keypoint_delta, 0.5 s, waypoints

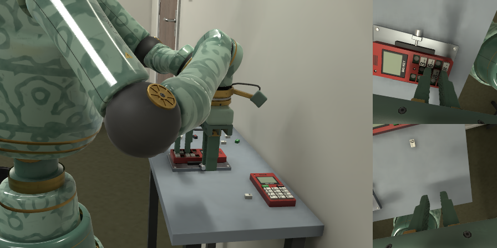R 64 317 740, 1 100 0, 19 -1 -98, 20. L 13 375 953, 0 100 -1, -98 0 -21, 15. Base. Camera 1196, 2 31 95, 100 -6 0

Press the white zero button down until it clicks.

R502500500497499500497500500 L510480514494500496506500508 B500500500
